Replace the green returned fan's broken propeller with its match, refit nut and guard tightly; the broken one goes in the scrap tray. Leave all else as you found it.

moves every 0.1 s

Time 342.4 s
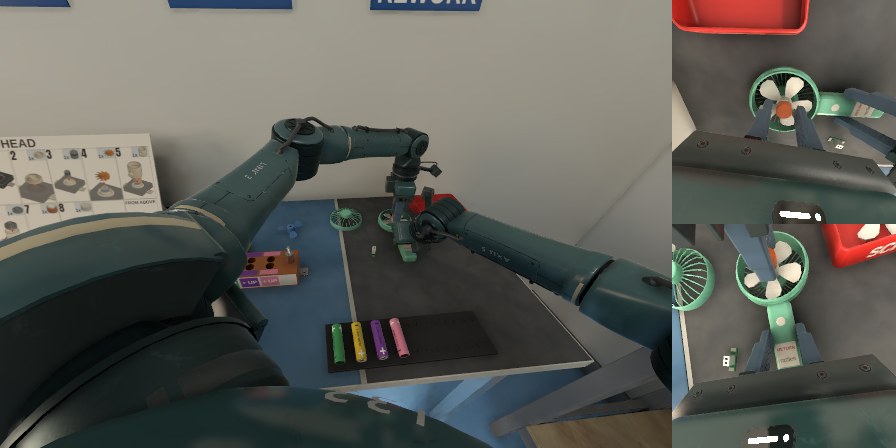C539 R547607361497582557600500506033e577546262 L544601384500600500501500400031e482536344 E542539

L500501501500443500500
L500501501500443500500e500496499
L500500500501444500500
L501500500501444500500
L500501501500443500500
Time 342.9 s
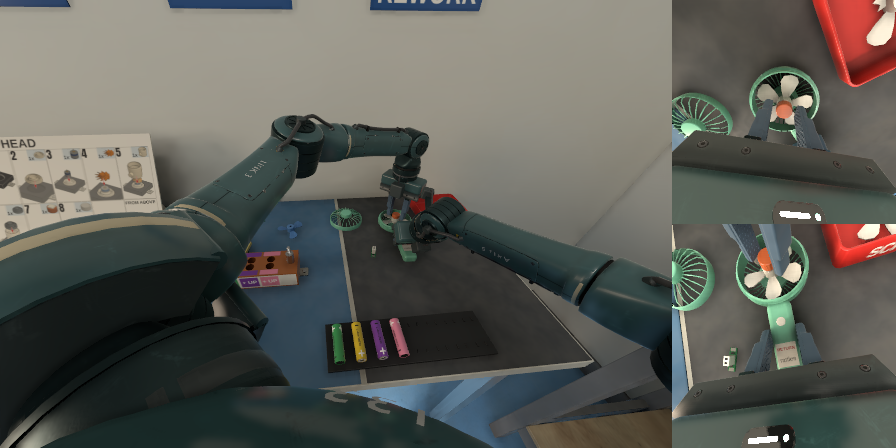C539 R547607361497582557600500506033e577546262 L544600384500600501585500448031e482535344 E542539

L500501501500443500500e501497499
L500501500500443500500
L501501500500443500500
L500501501500443500500e501497499
L500501501501443500500
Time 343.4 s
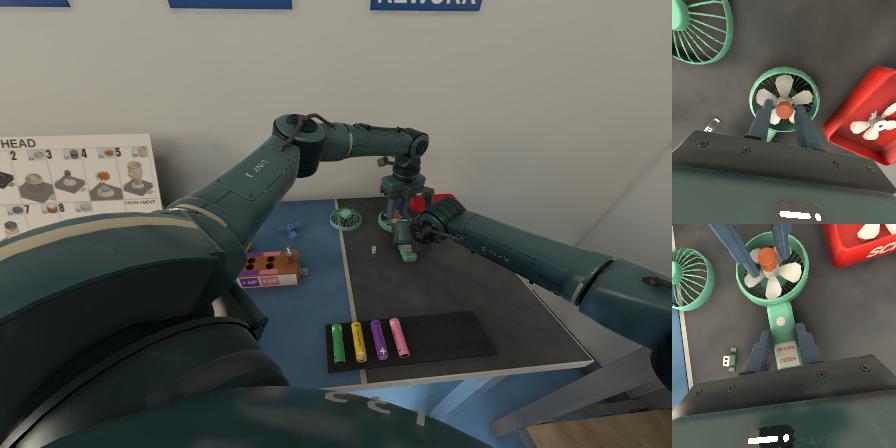C539 R547607361497582557600500506033e577546262 L544601384500600500589500546031e482534344 E542539

L500500501501444500500
L500501501500444500500e502496499
L500501501500443500500
L501501500501447500500
L500501501500466500500
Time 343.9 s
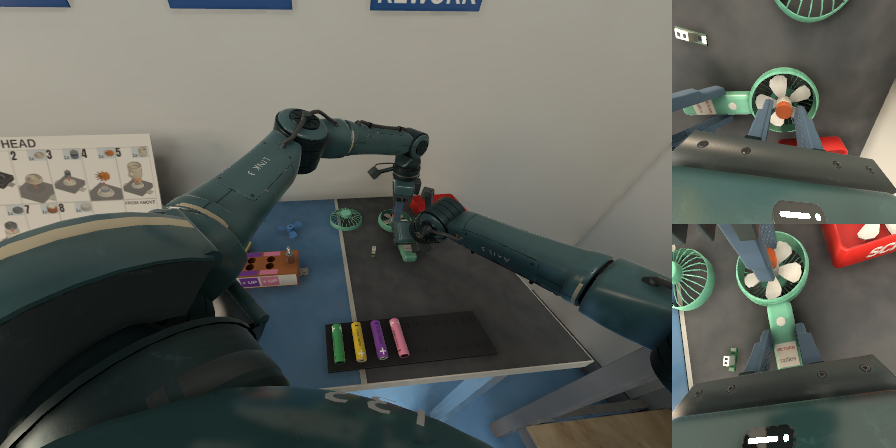C539 R547607361497582557600500506033e577546262 L544601384500600500509500600031e483532343 E542539

L500500501500487500500
hold
L500501501500500500469
hold
hold
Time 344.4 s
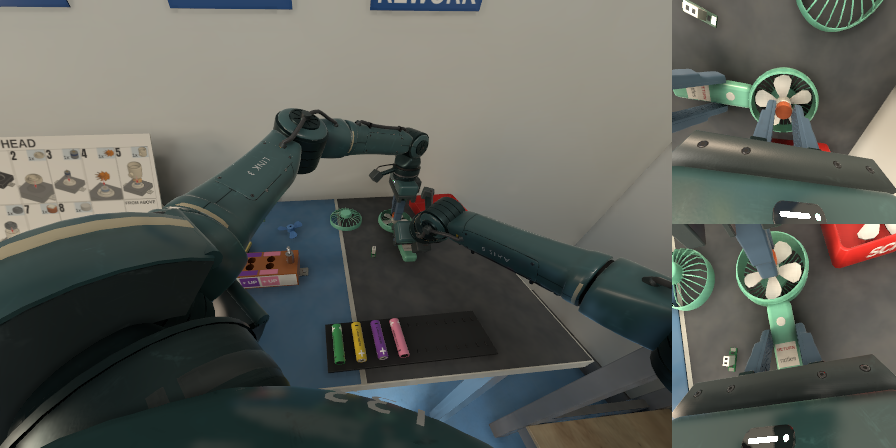C539 R547607361497582557600500506033e577546262 L544601384500600500498500600022e483532343 E542539

hold
L500501501500504500500
L500501501500523500500
L500501501500543500500e500499500
L500501501499554500500
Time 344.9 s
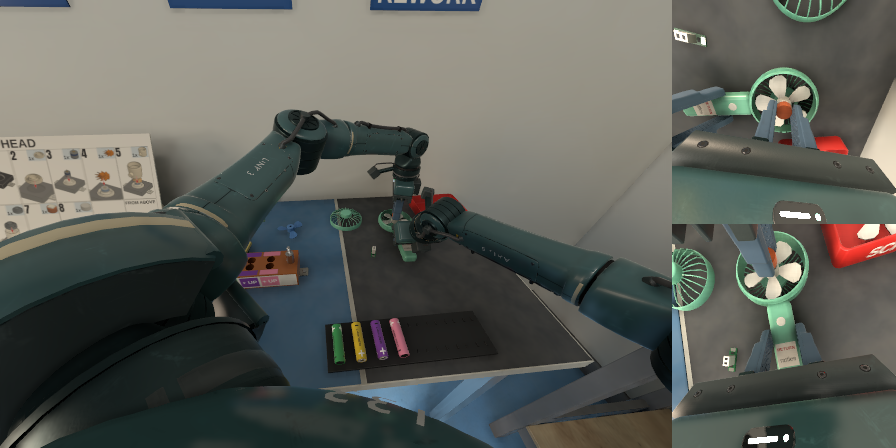C539 R547607361497582557600500506033e577546262 L544601384500600500528500596021e483533343 E542539

L500501500499556500500
L500501500499556500500
L500501500499557500500e501502501
L500501500499557500500
L500501500499557501500
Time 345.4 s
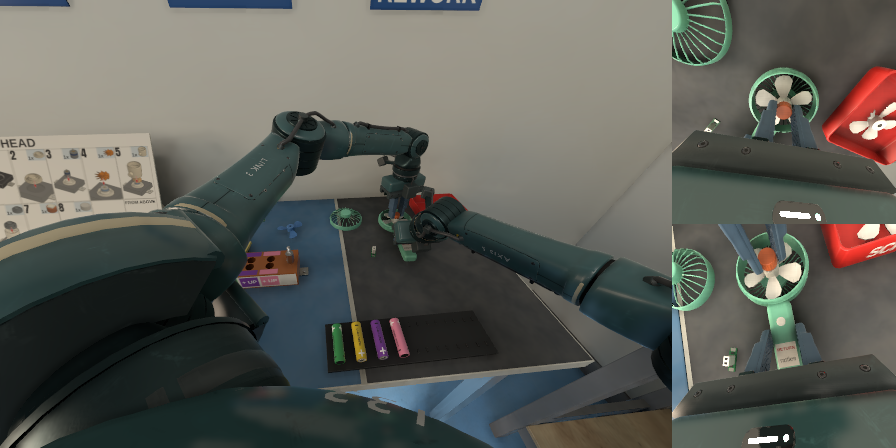C539 R547607361497582557600500506033e577546262 L544600384500600501596499527021e482534344 E542539

L500501500499557501500
L499501500499557501500e500501500
L499501500499557501500
L499501500499557501500
L499501500499557501500
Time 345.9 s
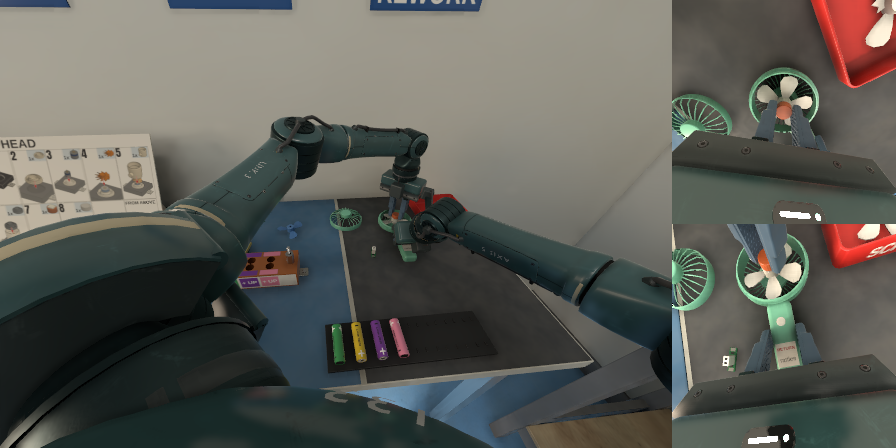C539 R547607361497582557600500506033e577546262 L544601384501600501573500432021e481536344 E542539

L499501500499557501500e502502500
L499501500499556501500
L499501500499556501500
L499501500499557501500e502501500
L499501500499557501500
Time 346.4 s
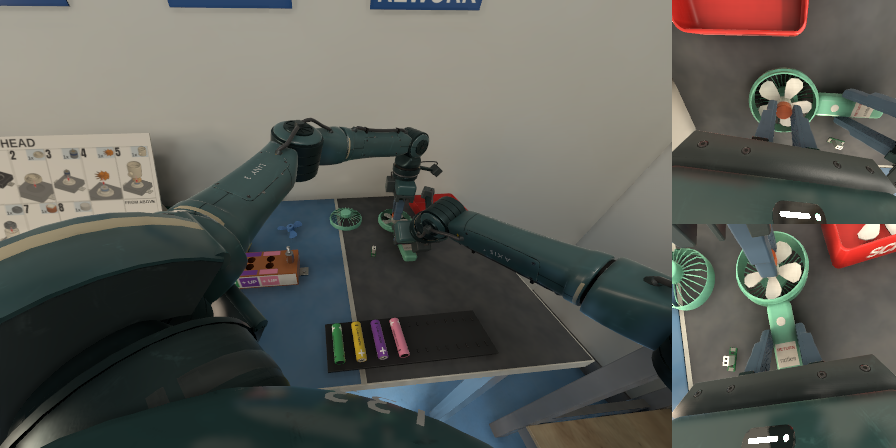C539 R547607361497582557600500506033e577546262 L544600384500600500480500402021e482537344 E542539

L499501501499557501500
L499501501499556500500
L499501501499557500500e500499500
L499501501499557501500
L499501501499557501500
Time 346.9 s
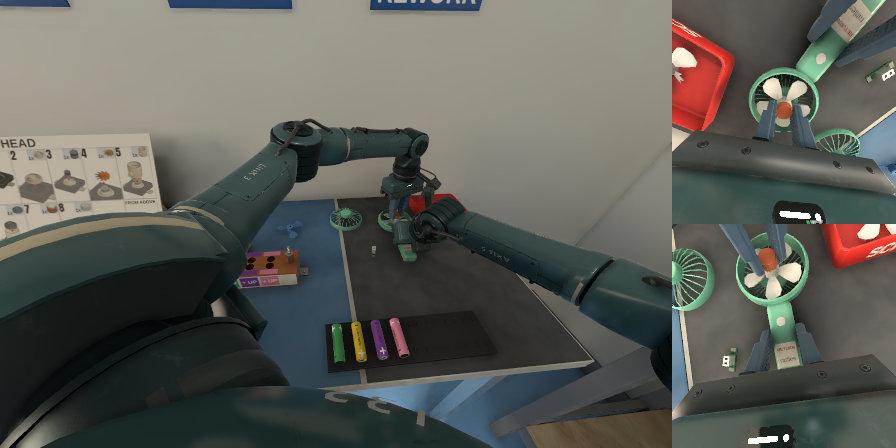C539 R547607361497582557600500506033e577546262 L544600384500600500406501466021e481537344 E542539

L499501501499557501500
L499501501499557501500e500501499
L499501501499553501500
L500501501500534501500
hold
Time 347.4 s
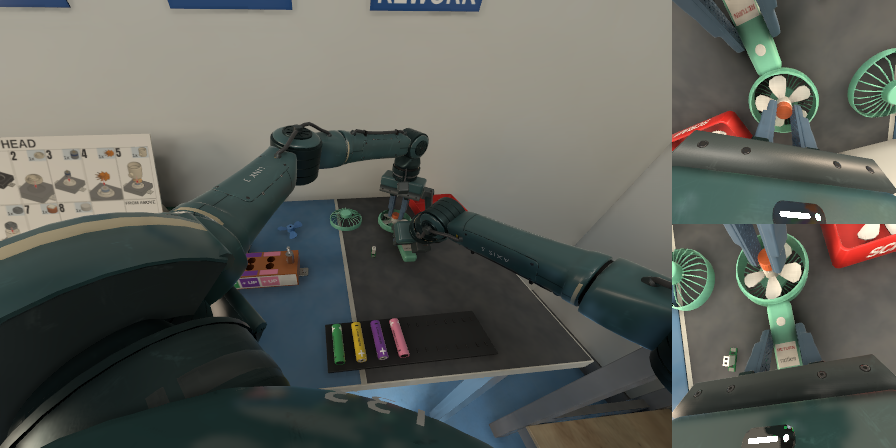C539 R547607361497582557600500506033e577546262 L544601384500600500415500552021e481539344 E542539

L500501501500502500500
hold
hold
L500501501500500501510
hold
L500501501500500500500
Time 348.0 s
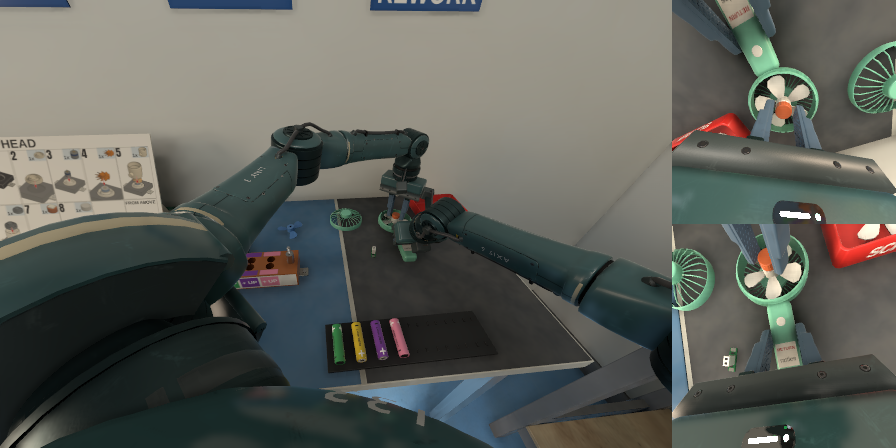C539 R547607361497582557600500506033e577546262 L544601384500600500416500554028e481539344 E542539

hold
L500501500500496500500
L501501500500477500500
L500501501500457500500e502498500
L500501501500446500500
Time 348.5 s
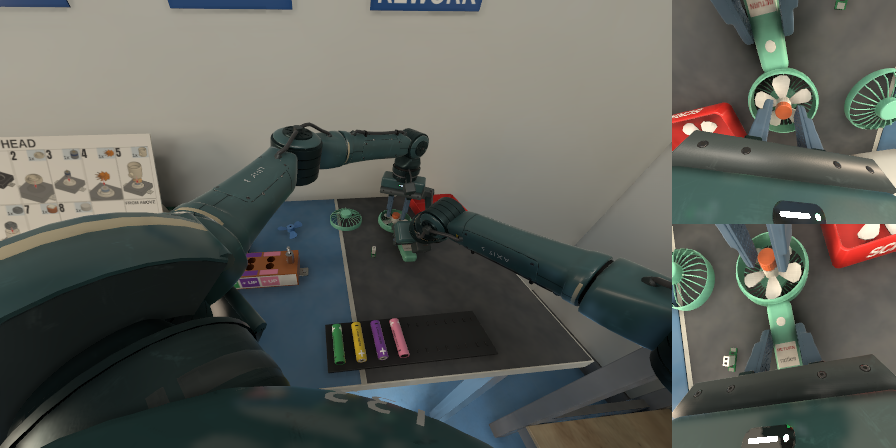C539 R547607361497582557600500506033e577546262 L544601384500600500406500534031e481539344 E542539

L500500501501444500500
L501500500501443500500e501496500
L500501500500443500500
L501500501500443500500
L500501501500443500500
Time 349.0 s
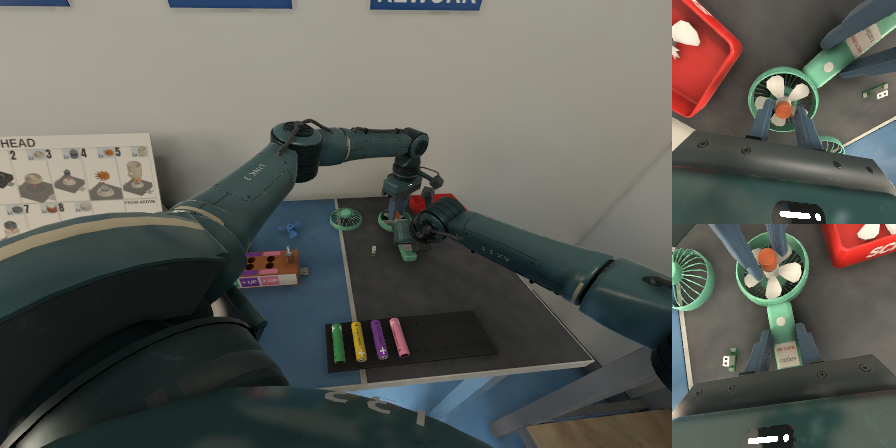C539 R547607361497582557600500506033e577546262 L544600384500600500421500439031e481537344 E542539

L500501500501443500500e500495500
L500501500501443500500
L500500501500443500500
L500501501500443500500
L500501501500443500500e503497500
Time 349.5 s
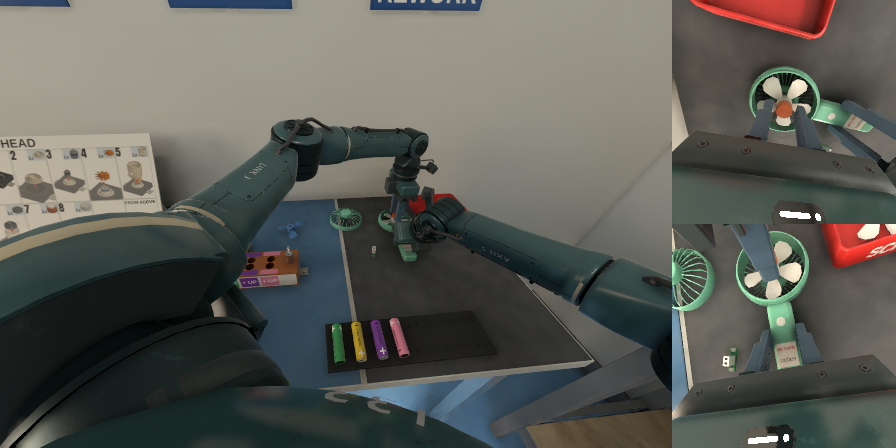C539 R547607361497582557600500506033e577546262 L544601384500600500511500401031e481537344 E542539

L500501500500443500500
L500500501500444500500
L500501501500443500500e501496499
L501501501501443500500
L501500500501444500500
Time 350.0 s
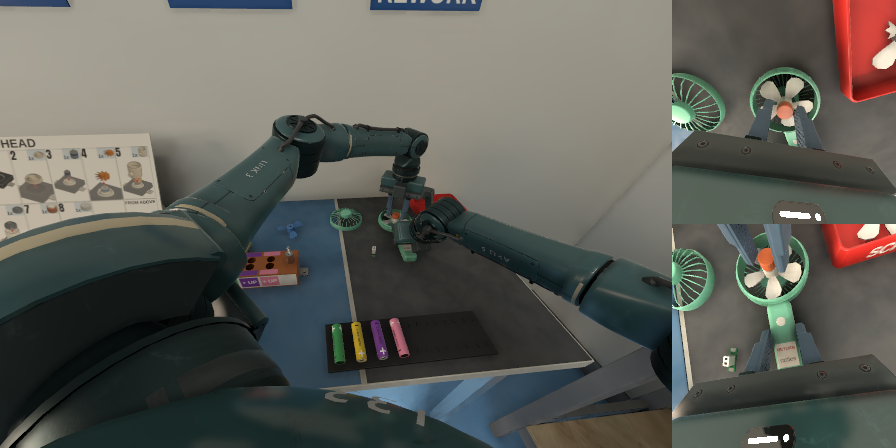C539 R547607361497582557600500506033e577546262 L544601384500600500594500467031e482535344 E542539

L500501500500444500500
L500501501500443500500e501497499
L500501501500443500500
L500500501501443500500
L500501500501443500500e501497500
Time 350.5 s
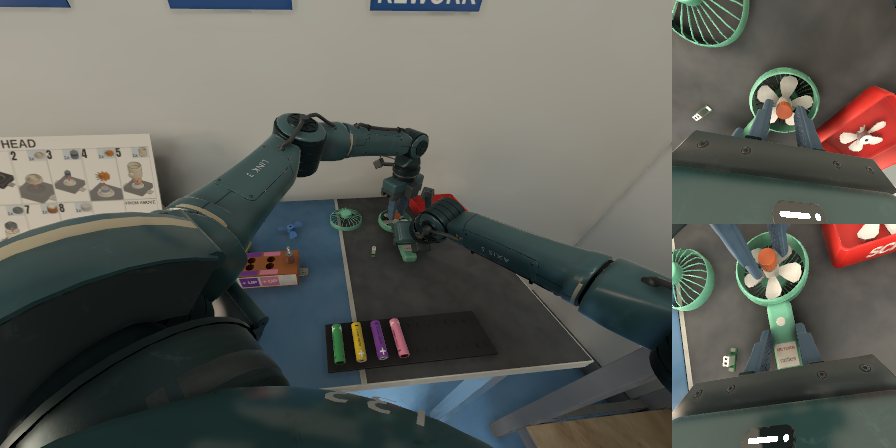C539 R547607361497582557600500506033e577546262 L544601384500600500578500563031e482534344 E542539

L500501500500444500500
L501500500500443500500
L500501501500447500500e502496499
L500501501501466500500
hold
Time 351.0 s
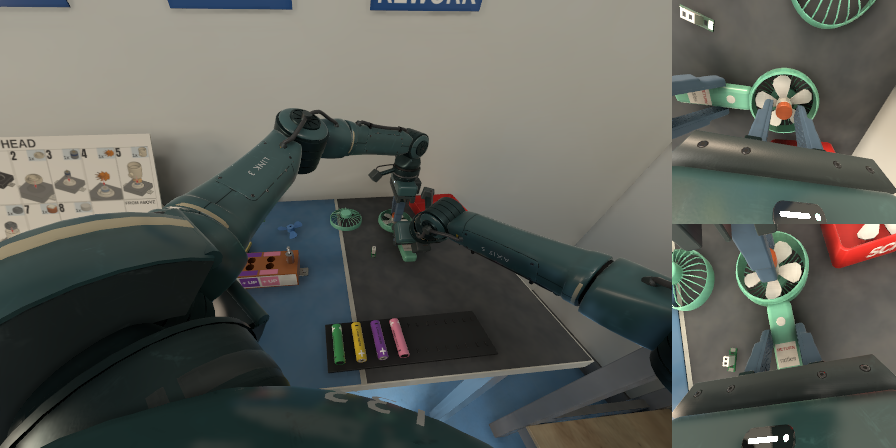C539 R547607361497582557600500506033e577546262 L544601384500600500500500600031e483532343 E542539

L500501501500498500500
L500501501499500500469
hold
hold
hold
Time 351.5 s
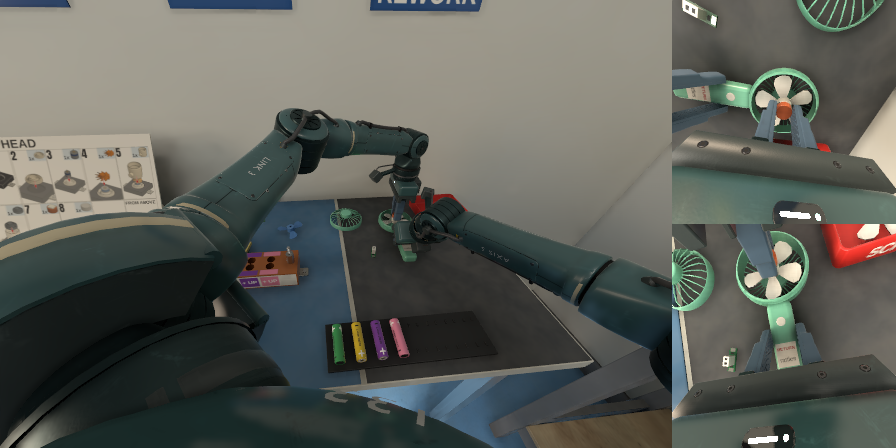C539 R547607361497582557600500506033e577546262 L544601384500600500498500600021e483532343 E542539

L500501501500504500500
L500501501500523500500
L500501501500543500500
L500501500500554500500e499501501
L500501500499556500500
